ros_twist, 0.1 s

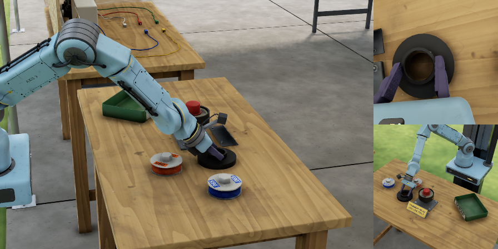R 710 -163 32, 71 0 -70, 1 -100 0, 56. Camera 250 -1675 837, 22 89 -41, 97 -24 0

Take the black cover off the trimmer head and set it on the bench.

twist: {linear: {x: 0.000, y: 0.000, z: 0.011}, angular: {x: 0.00, y: 0.00, z: 0.00}}
gripper: {position: 0.047}
